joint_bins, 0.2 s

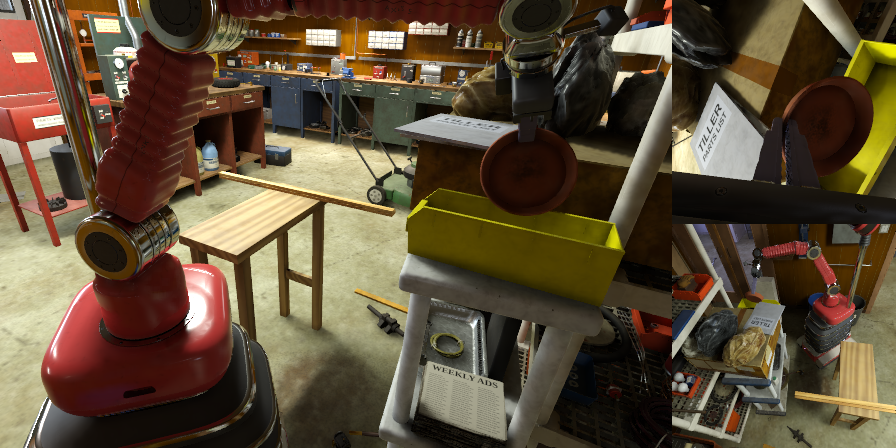R joints 28 21 71 45 72 -3, 692 -151 684, 57 45 -69, -31 -65 -69, 6. Camera 191 -666 815, 28 85 -45, 96 -29 3

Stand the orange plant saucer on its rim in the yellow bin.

128 139 125 129 121 121 0
